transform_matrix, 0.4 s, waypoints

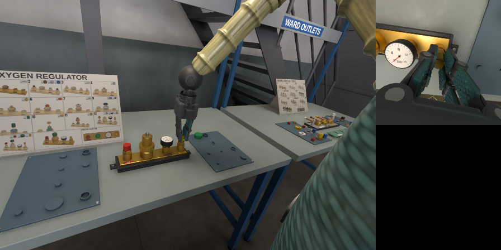R 643 -142 982, 0 1 -100, -34 -94 -1, 14. Camera 181 255 1334, 66 -60 -45, -61 -78 14
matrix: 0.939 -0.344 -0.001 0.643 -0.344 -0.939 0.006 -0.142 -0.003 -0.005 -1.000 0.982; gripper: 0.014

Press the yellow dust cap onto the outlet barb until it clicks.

matrix: 0.941 -0.339 0.001 0.643 -0.339 -0.941 0.011 -0.141 -0.003 -0.010 -1.000 0.984; gripper: 0.030
